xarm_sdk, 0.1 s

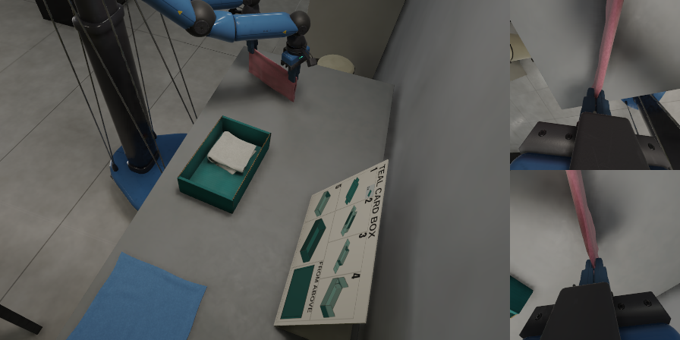R 561 144 128, 5 10 -99, 46 88 11, 5. L 362 249 128, 5 11 -99, -47 -88 -12, 6. Base. Camera 722 -900 934, -15 58 -80, 94 33 6
right.set_servo_cartesian([561.4, 143.7, 127.7, 173.4, 0.0, 152.3])
right.set_gripper_position(47)
left.set_servo_cartesian([361.7, 248.6, 127.9, -172.9, 0.3, -27.9])
left.set_gripper_position(53)
base.move(0.0, 0.0, 0.0)

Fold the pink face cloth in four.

right.set_servo_cartesian([552.1, 125.9, 116.1, 169.9, -0.1, 152.3])
right.set_gripper_position(36)
left.set_servo_cartesian([351.6, 231.3, 115.4, -169.5, 0.0, -28.0])
left.set_gripper_position(0)
base.move(0.0, 0.2, 0.0)
